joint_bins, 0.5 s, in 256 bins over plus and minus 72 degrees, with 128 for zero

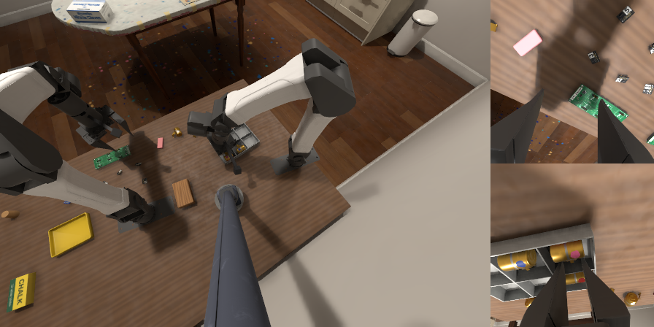R joints 66 2 125 41 104 50, 184 -43 24, 31 9 -95, -26 97 1, 24. L joints -5 8 103 71 89 27, 321 298 93, -3 -2 -100, -53 85 0, 75. Camera -108 -20 619, 34 -13 -93, -35 -94 0

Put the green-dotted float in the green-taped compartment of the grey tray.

127 126 118 141 127 124 82 128 128 128 128 128 128 255
